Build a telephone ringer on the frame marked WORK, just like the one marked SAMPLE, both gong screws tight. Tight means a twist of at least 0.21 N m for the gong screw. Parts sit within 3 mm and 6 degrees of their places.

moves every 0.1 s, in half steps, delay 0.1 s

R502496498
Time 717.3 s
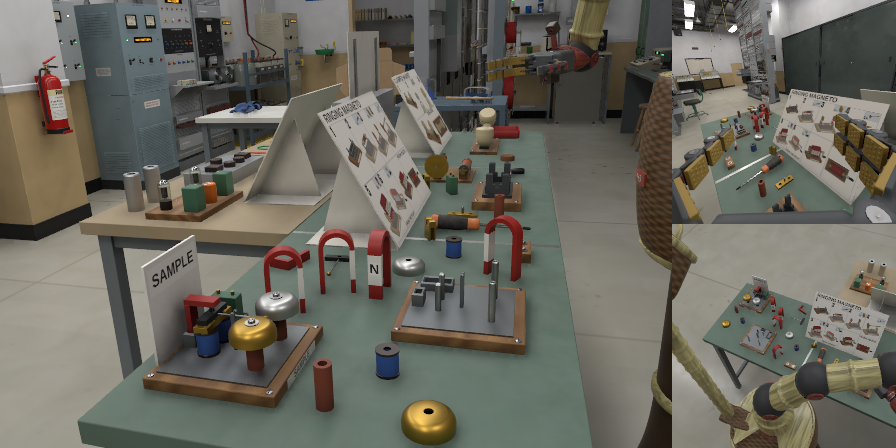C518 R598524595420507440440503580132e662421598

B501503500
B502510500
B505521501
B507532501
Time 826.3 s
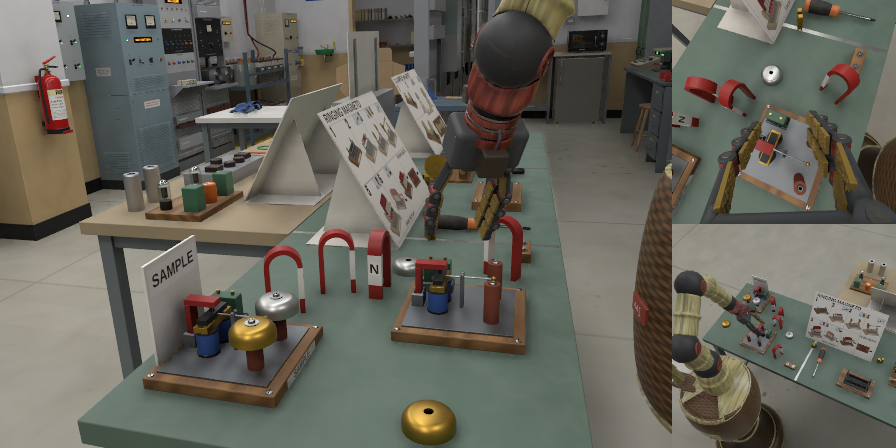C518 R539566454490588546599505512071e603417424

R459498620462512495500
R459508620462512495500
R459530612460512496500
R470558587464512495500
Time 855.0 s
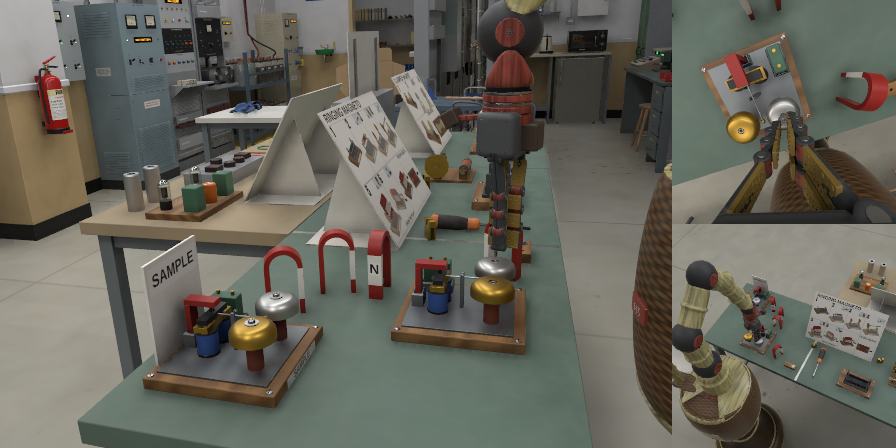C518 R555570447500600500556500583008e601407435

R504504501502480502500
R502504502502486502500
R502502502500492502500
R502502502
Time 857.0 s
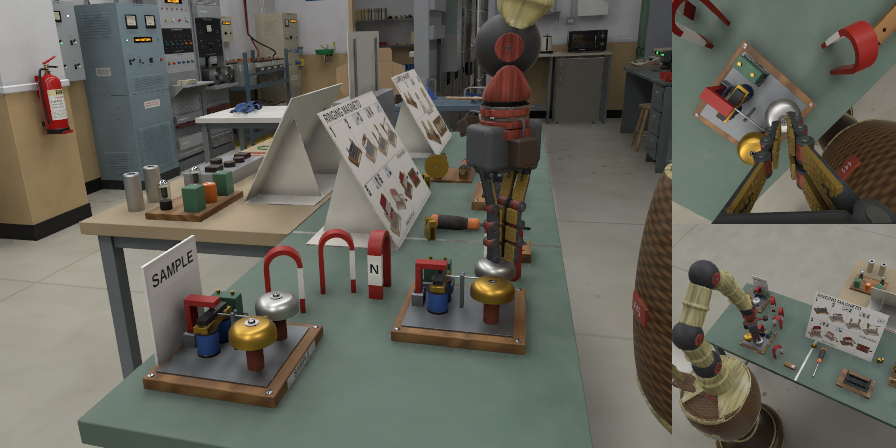C518 R554575446501600501594498535008e597410435

R495498503500618502500
R495498505500618500500
R495498505500618500500
R497498507500618500500
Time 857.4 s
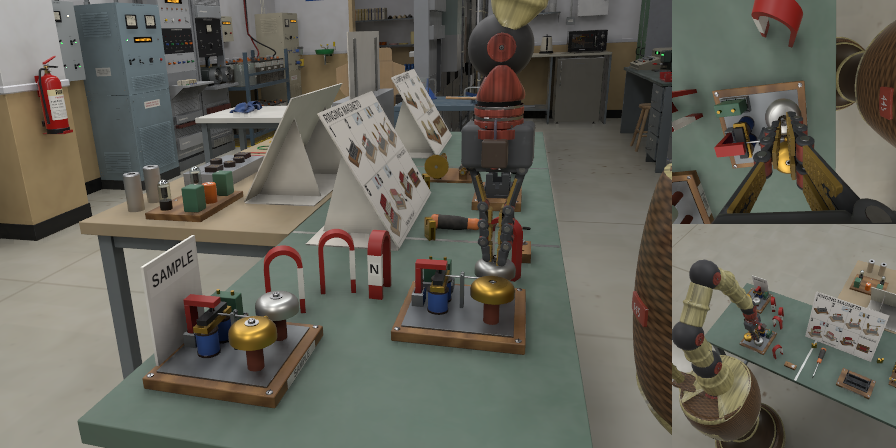C518 R553575446502600500590499456008e596411436

R498498509500618500500
R500498508500620500500
R502498510500620500500
R504498509500618500500
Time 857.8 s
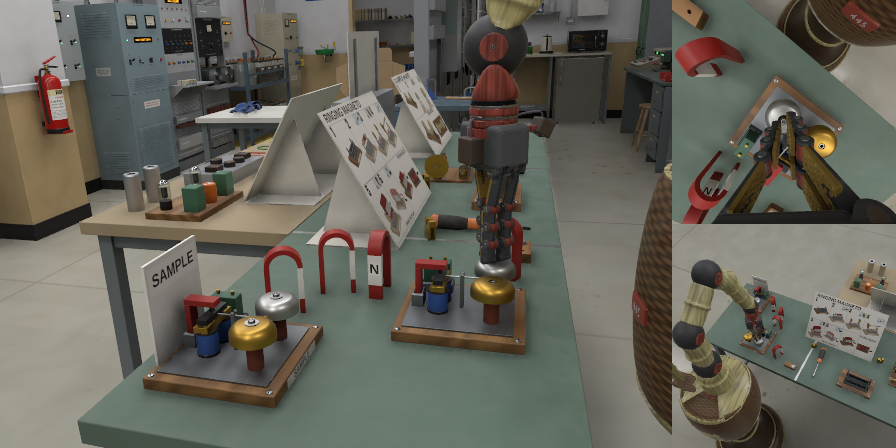C518 R552575447501600499528498404008e595411437

R506498509500618500500
R508498509500618500500
R507498507500618500500
R509498506500618500500
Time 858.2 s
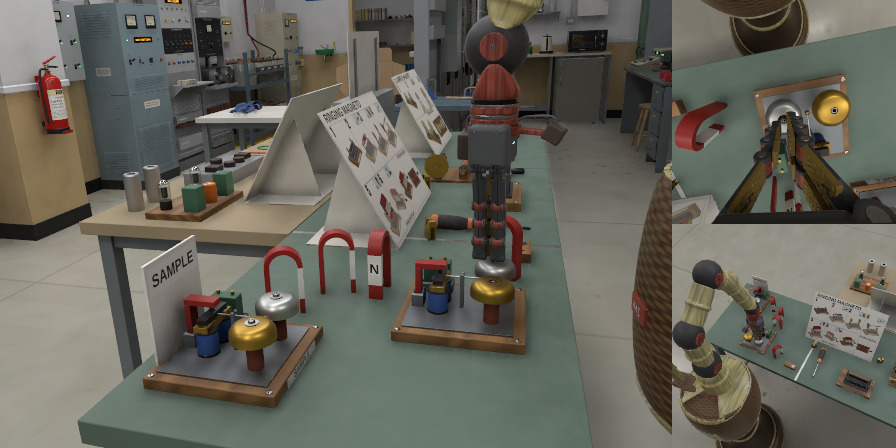C518 R552575449500600498449498414008e596411438

R511498504500618500500
R511498502500618500500
R511498502500618498500
R510498500500618498500
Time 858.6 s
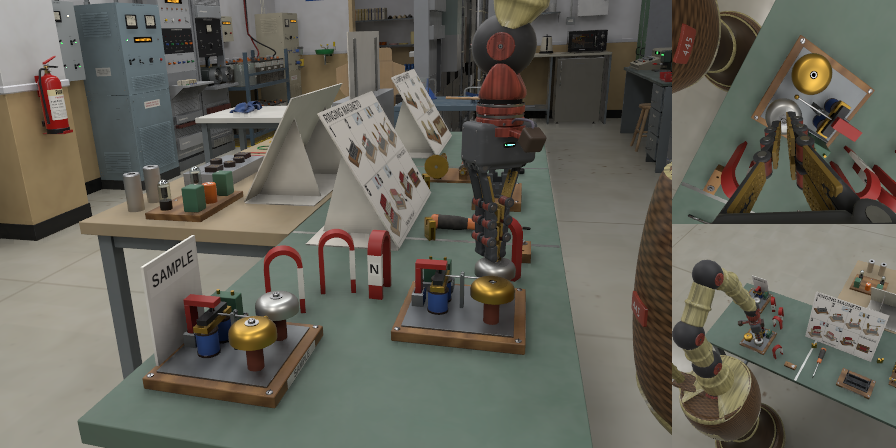C518 R553575450498600499402498478008e597410438

R510498498500618498500
R509498496500618500500
R509498494500620500500
R507498495500620500500
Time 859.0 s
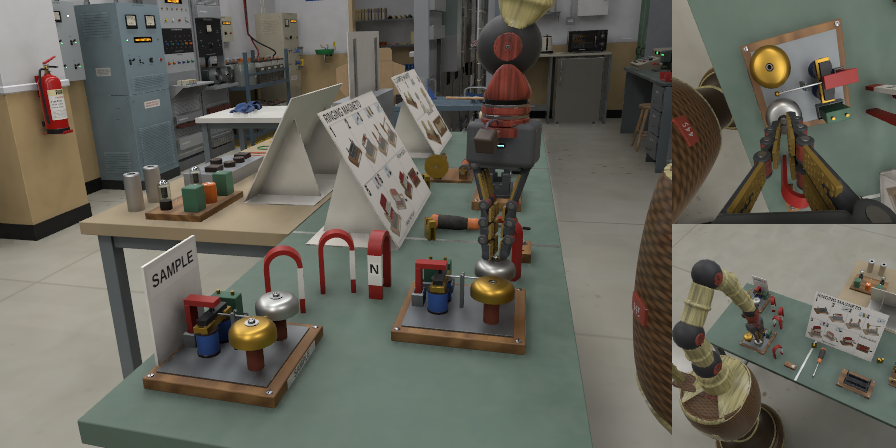C518 R555575450498600500417498556008e597410438

R505498493498616500500
R505498493498600500500
R503498495498578500500
R502498498498546500500
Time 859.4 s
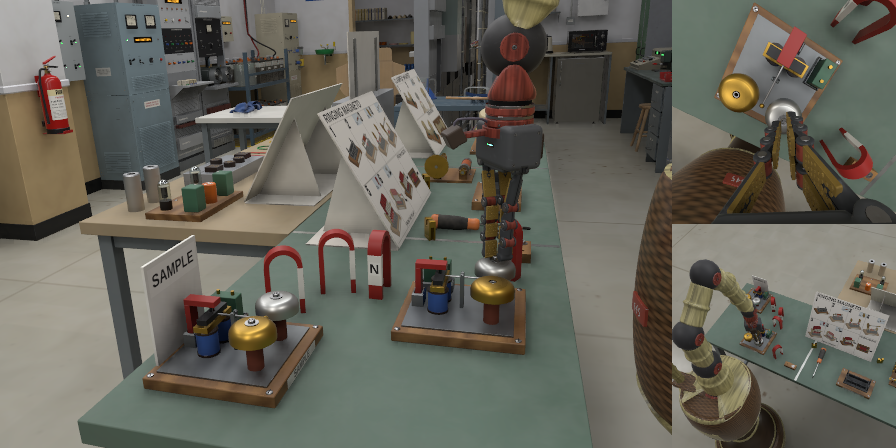C518 R556575448499600501481498598007e597409437

hold
R502496500500504500500
hold
hold
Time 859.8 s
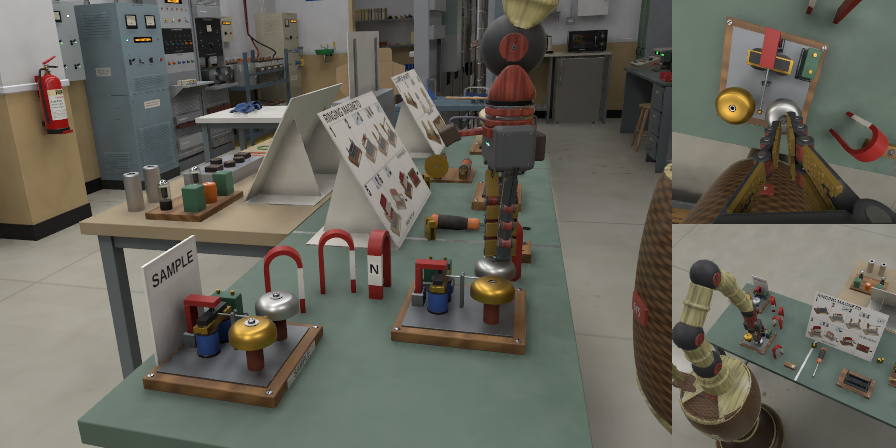C518 R556575448499600501501499600007e597410436

hold
R502498500500498500510
R502498500500498500506
hold
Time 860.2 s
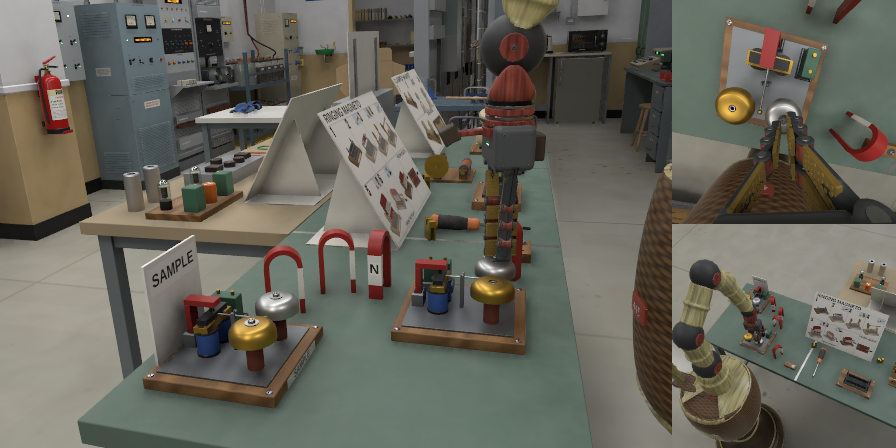C518 R556575448499600501501499600007e597409436

hold
hold
R502498502
R500496502
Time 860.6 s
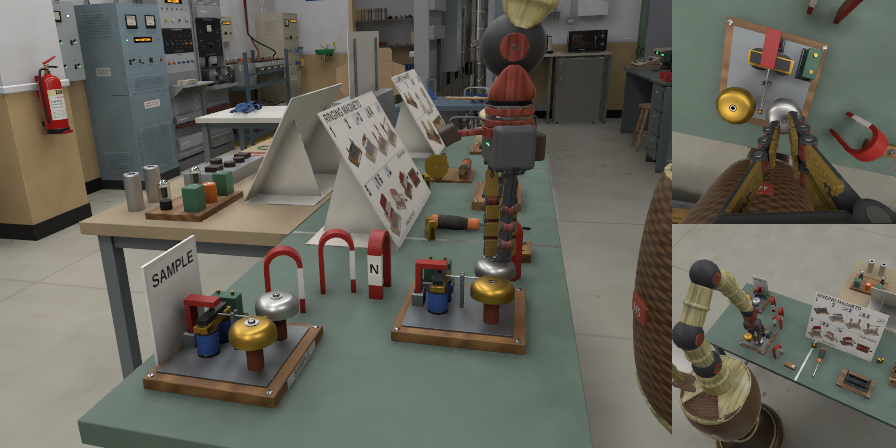C518 R556575448499600501501499600013e597409436

R500490502498500498500
R500488502498486498500
R503490504498460500500
R503494505498428500500
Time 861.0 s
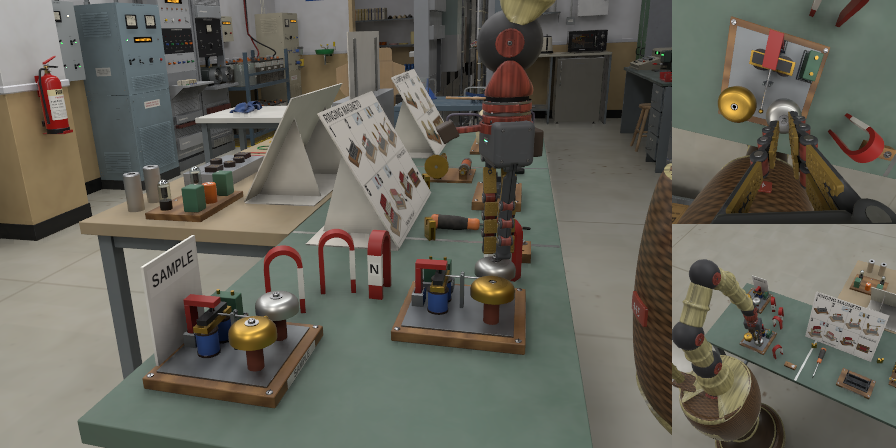C518 R555573448500600500495500600014e597409437

R502496508500404500500
R498496509500388500500
R497498507500382500500
R497498505500382500500
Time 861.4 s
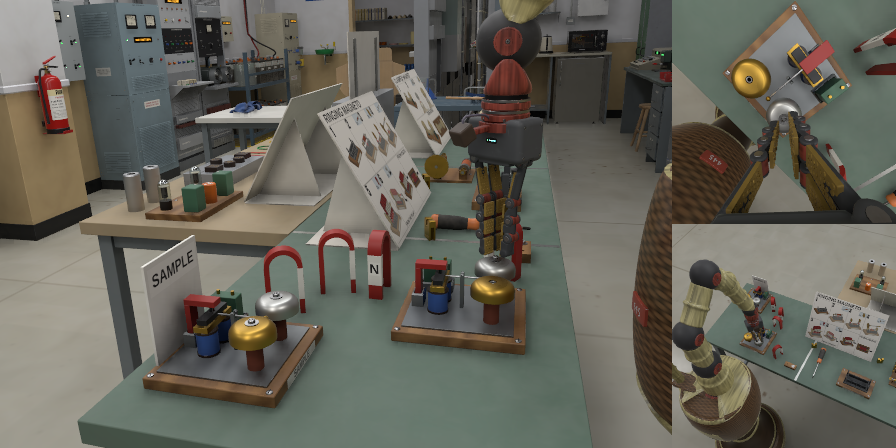C518 R555573449500600500433500575014e598409437

R496498503500382500500
R495496503500382500500
R494496501500380500500
R496498501500380500500
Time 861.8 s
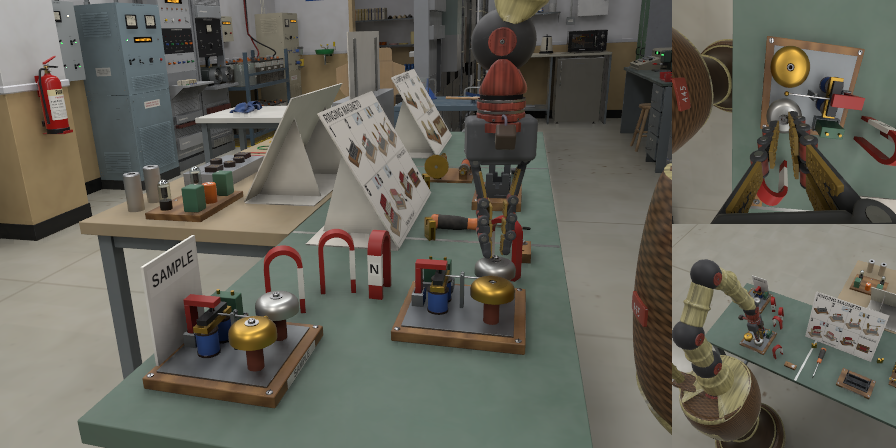C518 R554573450500600500400500503014e597409437

R496498499500382500500
R497498496500382500500
R497498496500382500500
R499498494500382500500
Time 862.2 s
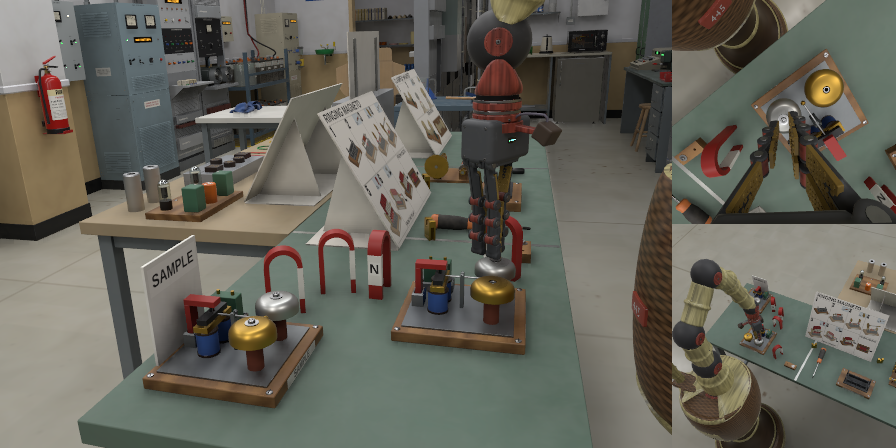C518 R552573449500600500430500428014e596409437

R499496494500382500500
R501496494500380500500
R503498493500380500500
R505498495500382500500
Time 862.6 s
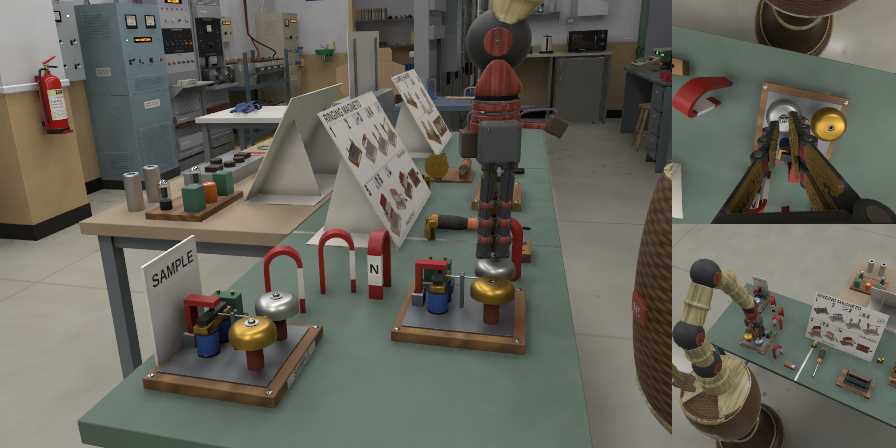C518 R552573448500600500505500400014e596409437

R505498495500382500500
R505496495500382500500
R507496496500382500500
R508496498498382500500
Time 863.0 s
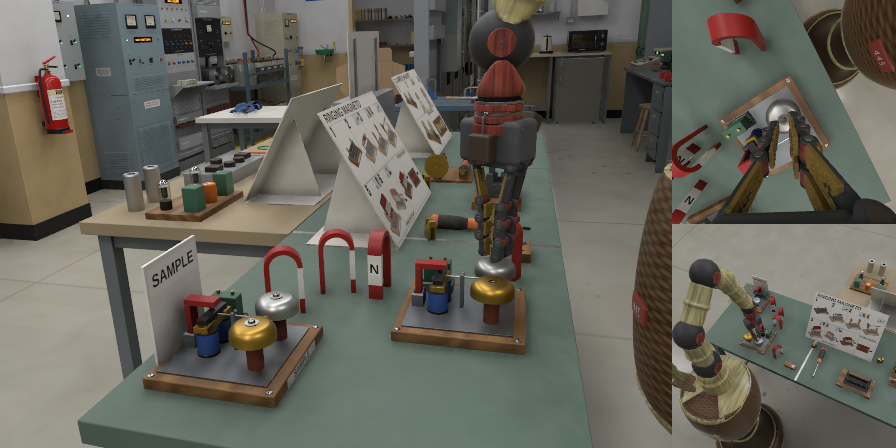C518 R552573447500600500576500436014e596409436

R510498500498382500500
R508498500500382500500
R509498502500380502500
R509496502500380502500
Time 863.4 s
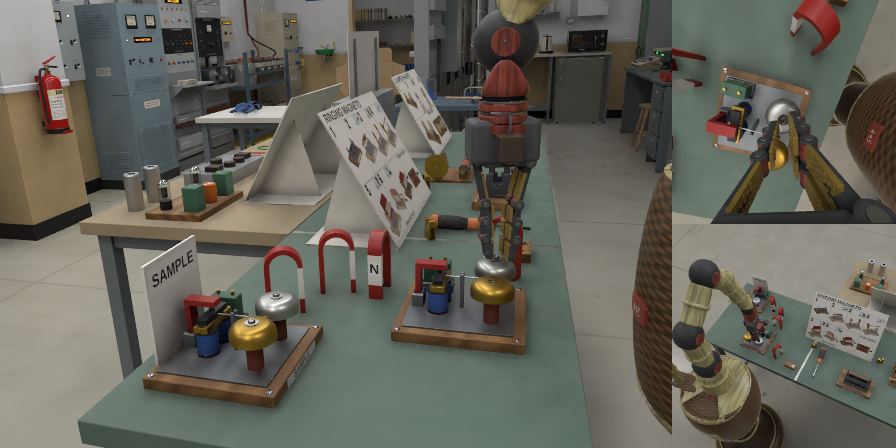C518 R554573446500600500599500512014e597409436

R509498504500382500500
R509498504500392500500
R505500505500408500500
R505502503500438500500
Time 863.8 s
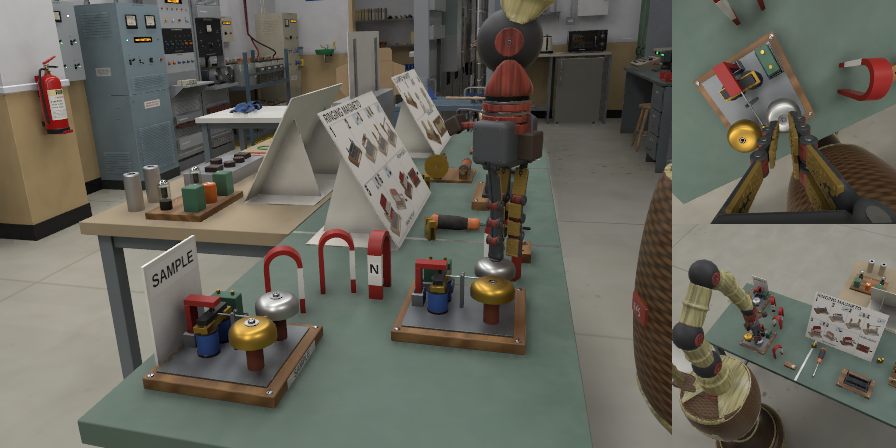C518 R555573447500600500568500573014e598409436

R502504502500470500500
R502504502
hold
R502500502
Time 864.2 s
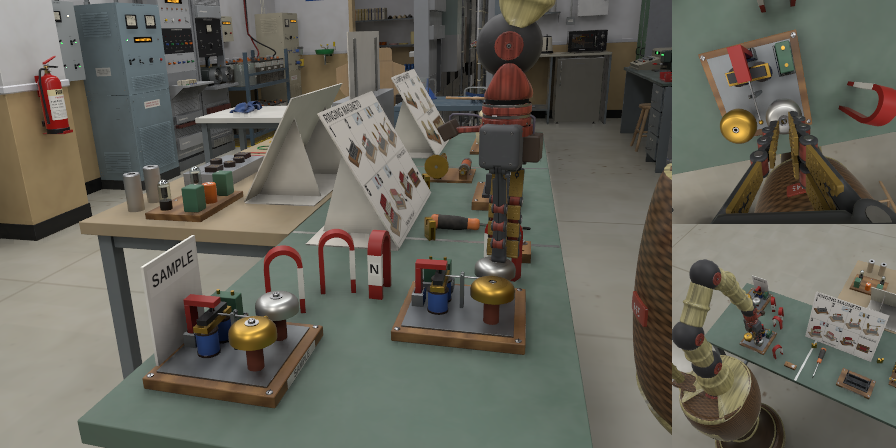C518 R555574447500600500545500589014e597410436

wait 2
R502498502500500500493
R502498502500498500493
R502498500500500500493
hold
R502498502500500500489
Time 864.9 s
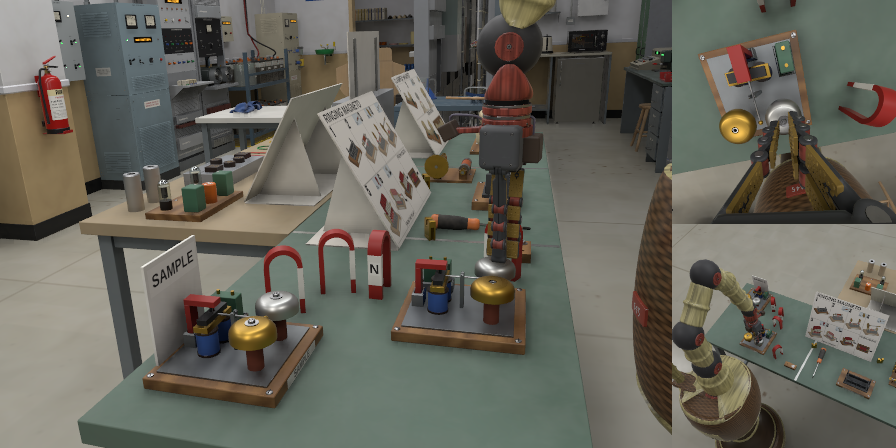C518 R555575447500600500545500589011e597410437

hold
hold
hold
hold
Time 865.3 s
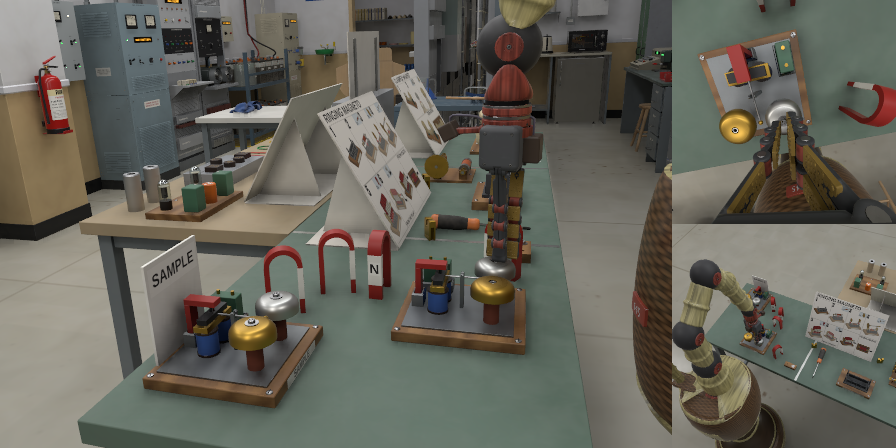C518 R555575447500600500545500589008e597410437

hold
R502498500500504502500
R502498500500528502500
R500498498500556500500
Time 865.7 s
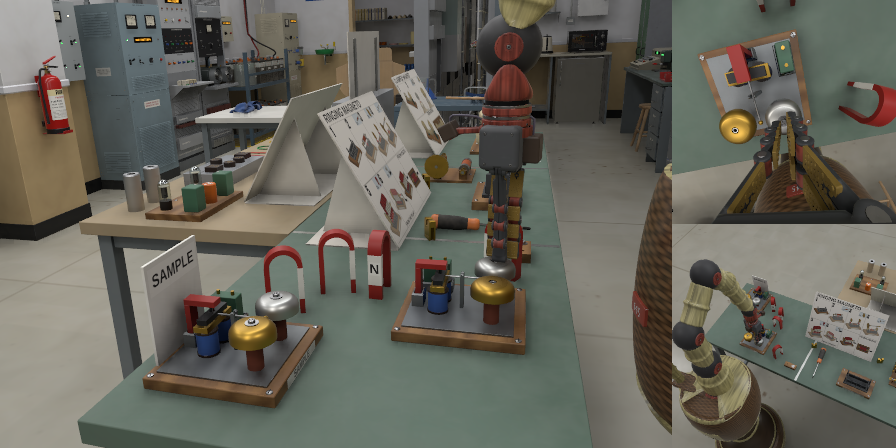C518 R555575447500600500546500589007e597410437

R497498496500586500500
R497498496500606500500
R496498499498616500500
R496498499498618500500
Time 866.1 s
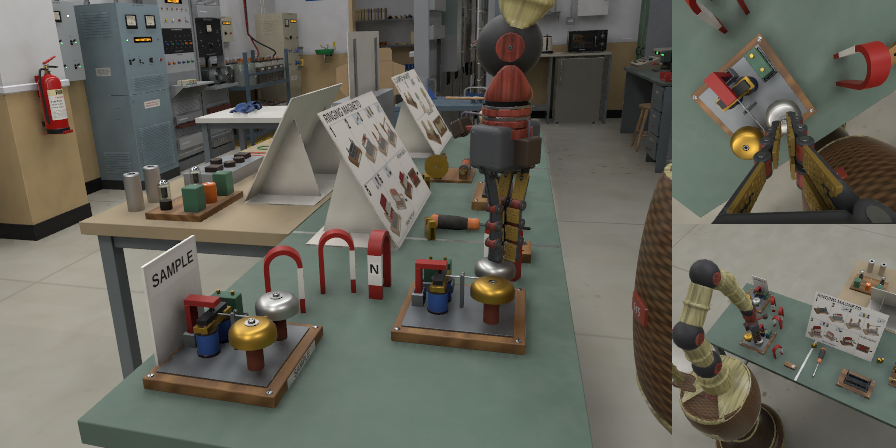C518 R555575446500600501584500554007e596410436

R494498501500618500500
R495498503500618500500
R495498503500620502500
R497498505500620502500
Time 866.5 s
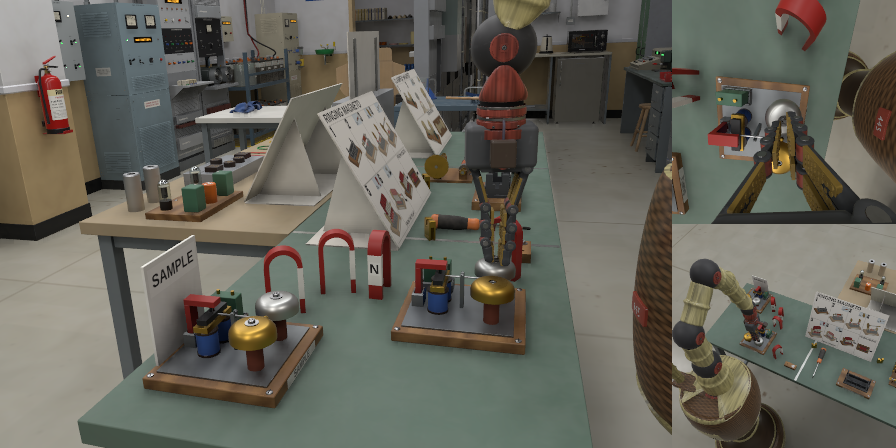C518 R553575446501600500597499475007e595410436

R497498507500618502500
R499498506498618500500
R500498508500618500500
R502498508500618500500
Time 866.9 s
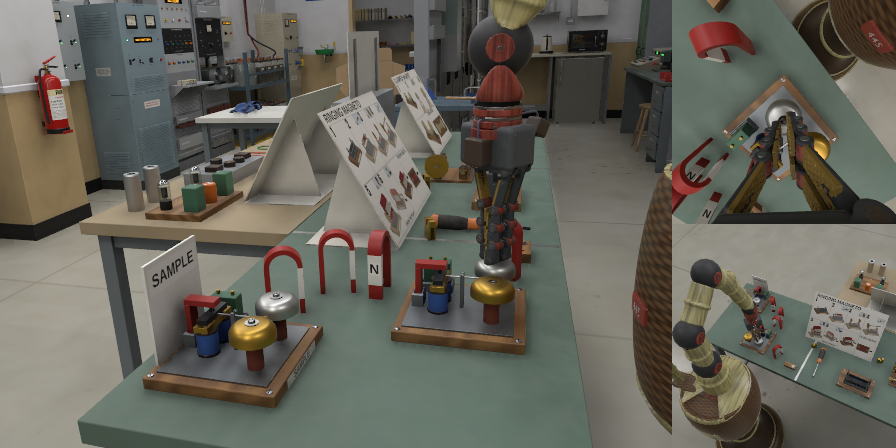C518 R552575447500600500548500412007e595410437

R504498507500618500500
R504498507500620500500
R505498507500620500500
R507498507500618500500
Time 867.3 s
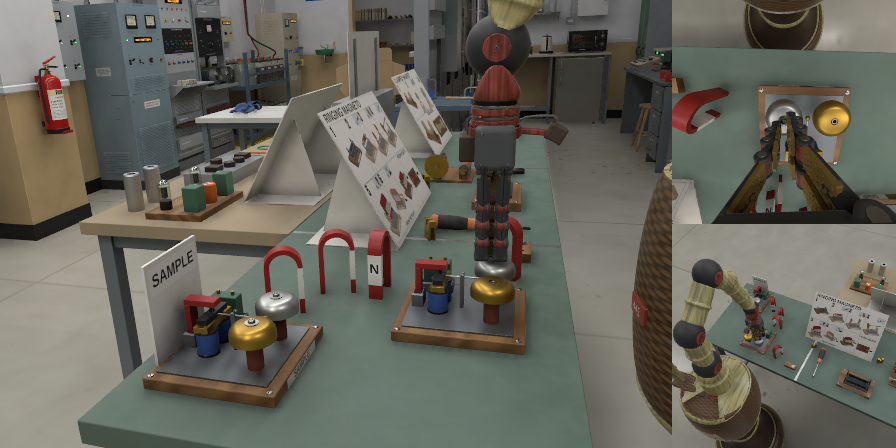C518 R552575449500600500468500405007e595411437

R509498506500618500500
R509498504500618500500
R509498502500618500500
R511498502500618500500
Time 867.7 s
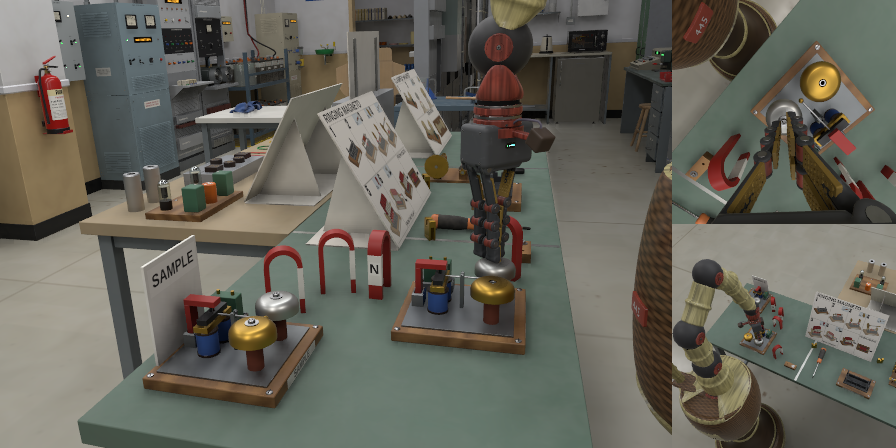C518 R553575450500600500409500459007e596410438

R510498500500620500500
R510498498500620500500
R509498496500618500500
R507498496500618500500
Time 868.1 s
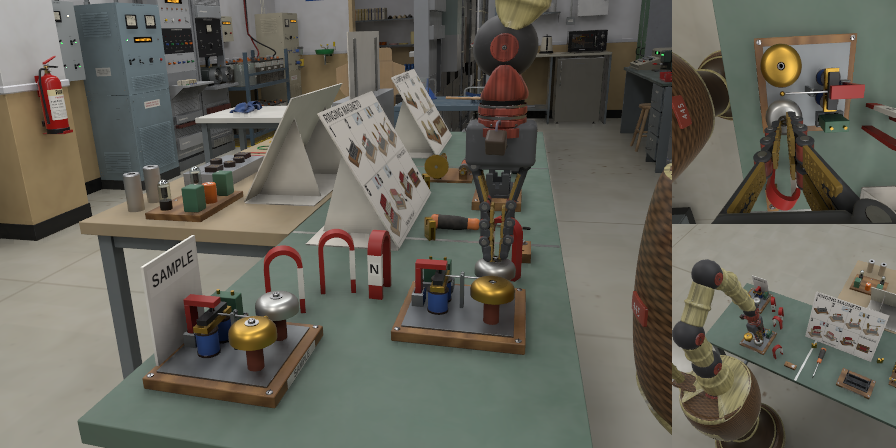C518 R554575450500600500408500539007e596410438

R507498495498618500500
R505498495498616500500
R505496495498600500500
R503496495500580500500
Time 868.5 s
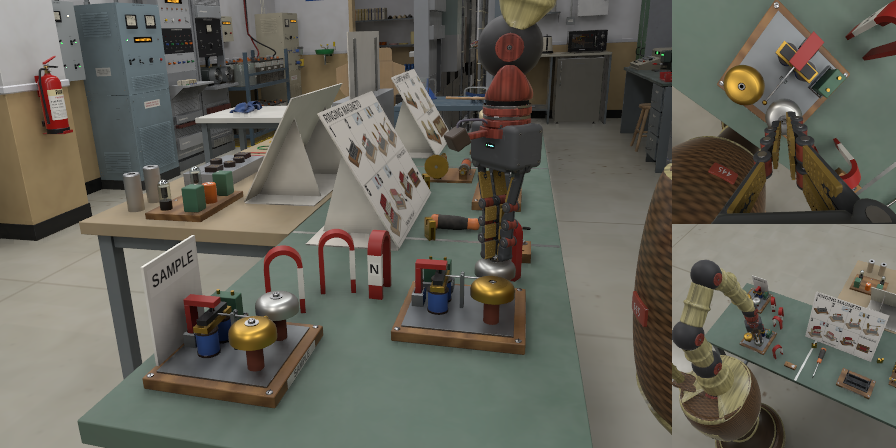C518 R555575449499600500465500594007e597410437

R502496498500546500500
R502496500
R502496502498502500500
hold
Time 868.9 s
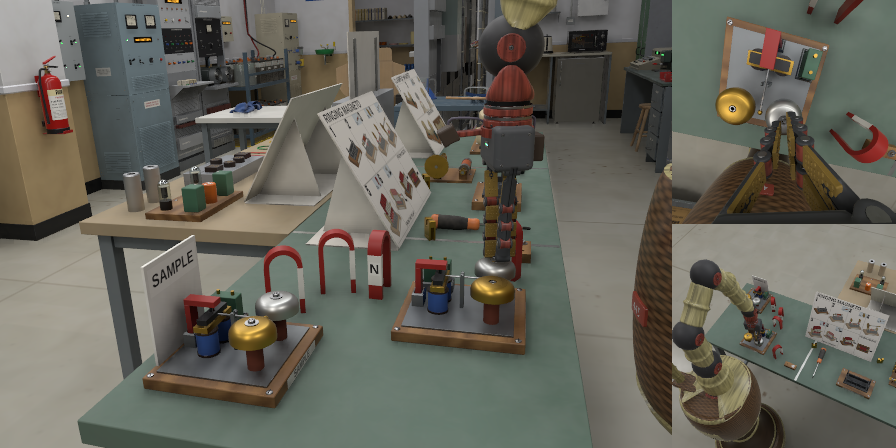C518 R555575448500600500501500600007e597410437

hold
R502496500500500500500
hold
hold
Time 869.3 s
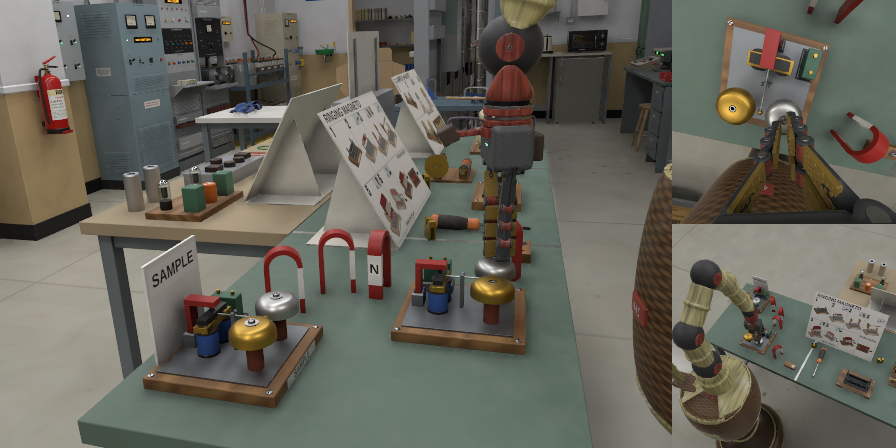C518 R555575448500600500501500600007e597410437

R502496502500500500510
R502496502500500500506
hold
hold
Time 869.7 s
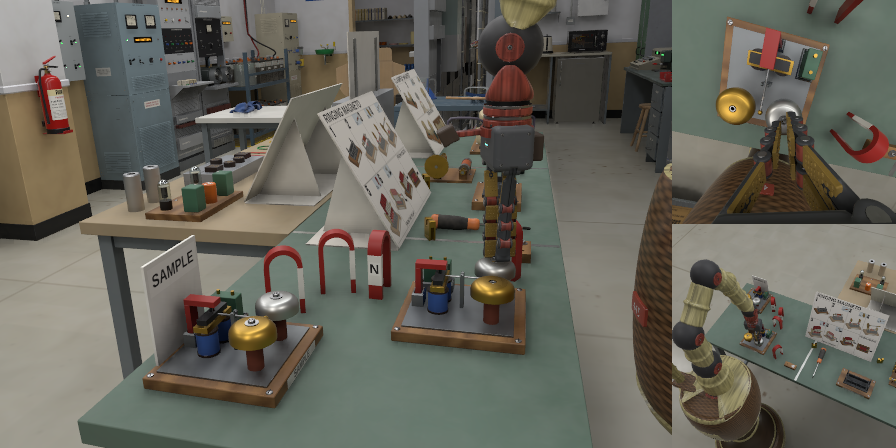C518 R555575448500600500501500600007e597410437

hold
hold
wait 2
R502496500
R502490500
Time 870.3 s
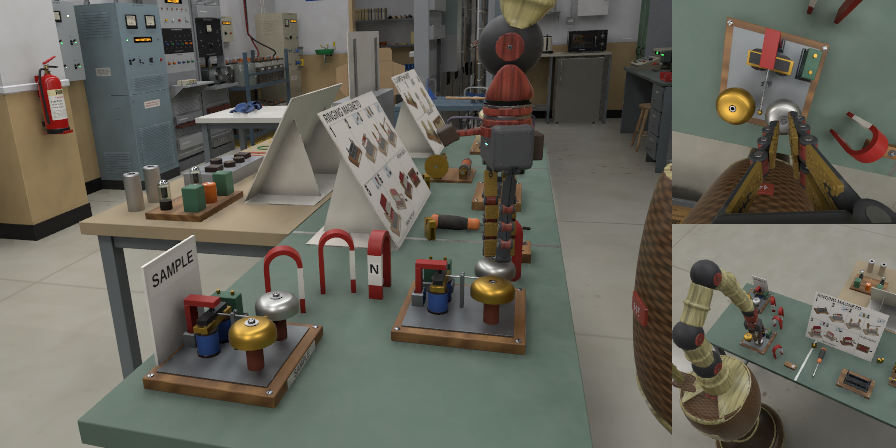C518 R555575448500600500501500600013e597410437

R502488502500486500500
R503490504500460500500
R501496506500428500500
R499498506500402500500
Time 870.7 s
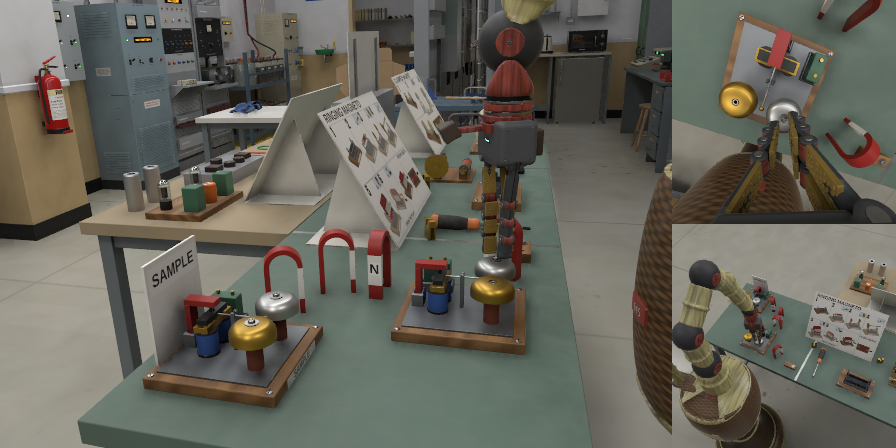C518 R555573448500600500490500599014e598409437

R498498509500388500500
R497496507500382500500
R497496507500382500500
R497496505500382500500
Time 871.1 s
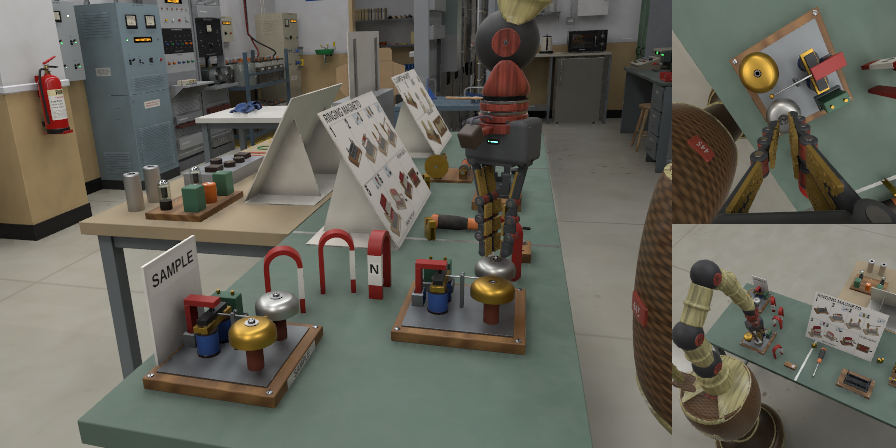C518 R555573449500600500420500559013e598409437

R496498503500382500500
R494498501500380500500
R496498499500380500500
R496496499500382500500
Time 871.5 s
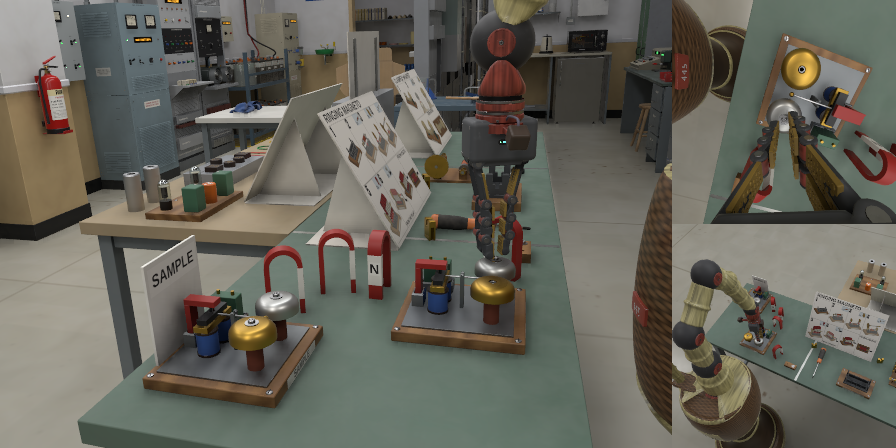C518 R553573450500600500400500492013e597409437

R497498496500382500500
R497498496500382500500
R499498494500382500500
R499496494500382500500
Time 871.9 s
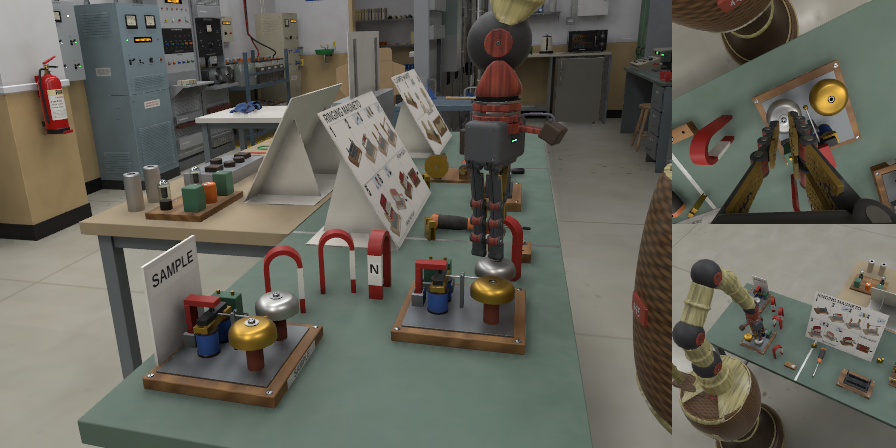C518 R552573449500600500446500416013e596410437

R501496494500382500500
R503498493500380500500
R505498493500380500500
R505498495500382500500
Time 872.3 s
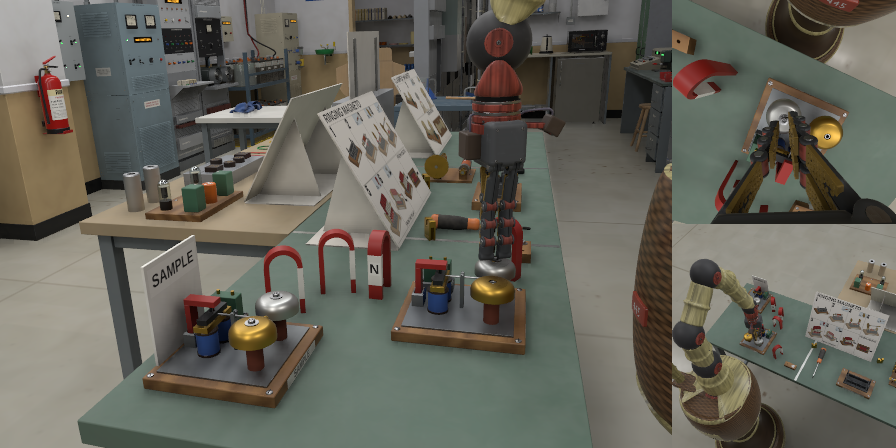C518 R552573447500600500526500403013e596410436

R505496497500382500500
R507498496500382500500
R509498496500382500500
R510498498500382500500
